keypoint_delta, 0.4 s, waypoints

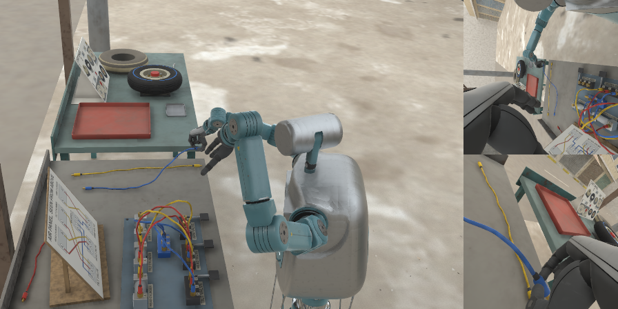R -77 1178 2110, 1 100 0, -72 1 69, 2, tips 18 35 106, 18 58 108, 7 45 62. L -16 761 1300, -58 81 2, -13 -6 -99, 96, tips 15 12 123, 21 -106 124, 4 -106 125. Base. Camera 2153, 3 49 87, 100 -7 0

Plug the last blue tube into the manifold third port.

R499501425468493461473494452t502516490i503485491m500500500 L500500500 B500500500
